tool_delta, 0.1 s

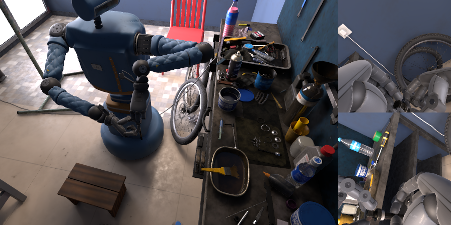R -135 789 590, 97 -3 23, 22 44 -87, 0, tips 17 37 107, 24 52 109, 6 45 63, -14 43 56. L -140 734 592, 0 100 1, 8 -1 100, 9, tips 16 -34 123, 25 -60 125, 6 -58 124, -13 -41 62. Camera 876, 0 76 65, 100 0 0

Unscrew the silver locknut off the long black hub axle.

R500500501500500500500t506515495i499481481m500500500r500500500 L501498500501499451491t502492498i499506498m500501500r500500497
